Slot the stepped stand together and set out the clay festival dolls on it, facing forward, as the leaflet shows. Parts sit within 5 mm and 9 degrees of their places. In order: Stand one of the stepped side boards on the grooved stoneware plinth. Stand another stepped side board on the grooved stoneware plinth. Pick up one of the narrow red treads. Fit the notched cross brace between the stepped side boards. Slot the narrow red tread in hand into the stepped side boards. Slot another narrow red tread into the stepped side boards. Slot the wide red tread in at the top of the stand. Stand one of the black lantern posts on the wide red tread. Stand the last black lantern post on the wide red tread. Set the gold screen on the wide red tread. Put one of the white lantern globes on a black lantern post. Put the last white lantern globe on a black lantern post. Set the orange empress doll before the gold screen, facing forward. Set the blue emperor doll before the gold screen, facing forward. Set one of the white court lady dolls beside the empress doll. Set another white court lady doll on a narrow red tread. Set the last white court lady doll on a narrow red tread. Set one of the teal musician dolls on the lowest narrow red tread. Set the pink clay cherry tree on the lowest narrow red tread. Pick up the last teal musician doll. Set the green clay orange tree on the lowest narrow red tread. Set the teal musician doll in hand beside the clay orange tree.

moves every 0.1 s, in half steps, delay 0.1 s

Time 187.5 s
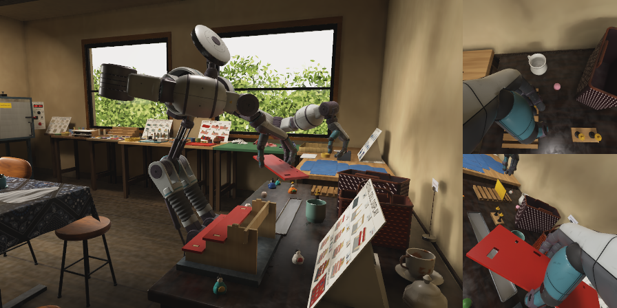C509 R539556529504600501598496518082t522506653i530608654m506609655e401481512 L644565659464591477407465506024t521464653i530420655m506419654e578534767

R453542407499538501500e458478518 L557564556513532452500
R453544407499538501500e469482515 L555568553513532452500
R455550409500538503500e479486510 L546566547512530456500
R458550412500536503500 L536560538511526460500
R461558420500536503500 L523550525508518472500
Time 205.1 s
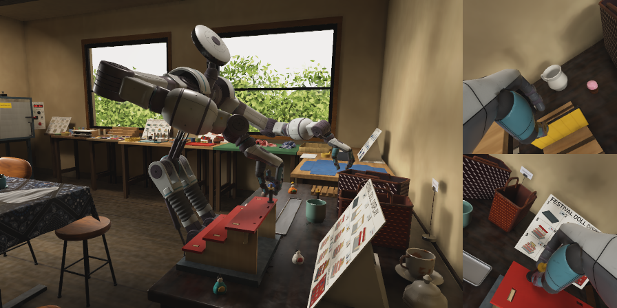C509 R535575508505600496594494465003t522542653i525575655m509556578e400482513 L661585675506600497407507535024t521464653i530420655m506419654e569537782

Ri499506500m500498509
Rt499495500m500499510
Rm500499509
Rm500500506
R500492500t500497500i499503500m500500503
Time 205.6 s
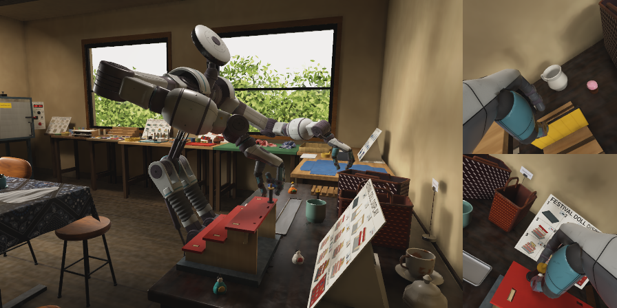C509 R535575508505600496594494465014t521534653i523582655m509554590e400482513 L661585675506600497407507535024t521464653i530420655m506419654e569537782

R500476500t500497500m500500502
R504454507i499503500
R512434517
R525432538
R542446566
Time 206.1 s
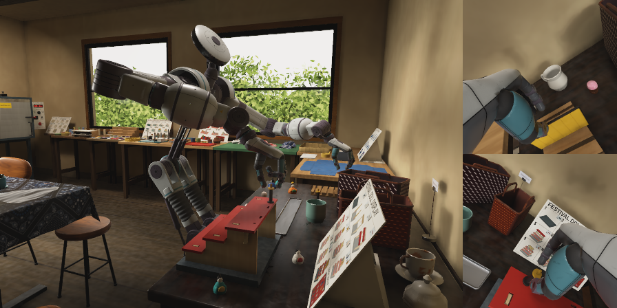C509 R536564510506600496594493465018t521531653i522585655m509554592e399480513 L661585675506600497407507535024t521464653i530420655m506419654e569537782

R558468587
R562486594
R564496595
R562504597
R561510595e594550483
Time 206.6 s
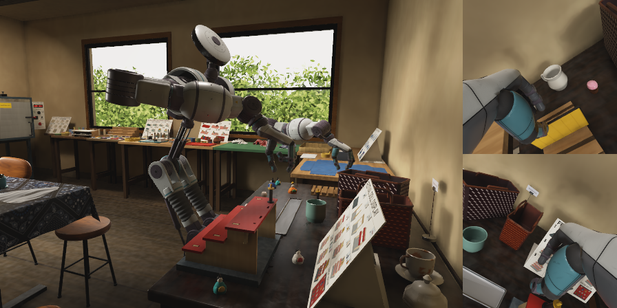C509 R551558533505600496594494465018t521531653i522585655m509554592e416492508 L661585675506600497407507535024t521464653i530420655m506419654e569537782

R561516595
R562518594
R561524595
R561526592
R561528592
